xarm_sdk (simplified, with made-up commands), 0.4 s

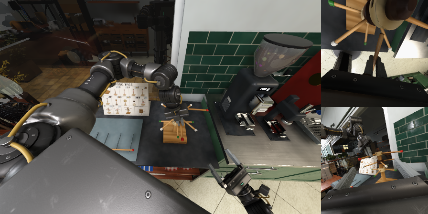R 373 -130 1092, 48 84 24, 87 -50 0, 110. L 453 91 1113, 7 -35 -94, 42 -84 34, 9. Base. Camera 119 37 1610, 58 31 -75, 47 -88 0
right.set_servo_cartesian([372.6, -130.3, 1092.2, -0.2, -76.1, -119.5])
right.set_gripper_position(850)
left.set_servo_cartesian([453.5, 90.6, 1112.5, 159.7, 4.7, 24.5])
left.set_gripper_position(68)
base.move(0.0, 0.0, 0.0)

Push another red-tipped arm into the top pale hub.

right.set_servo_cartesian([372.6, -130.0, 1092.2, -0.2, -76.1, -119.5])
left.set_servo_cartesian([456.4, 92.4, 1112.2, 159.8, 4.6, 24.6])
left.set_gripper_position(0)
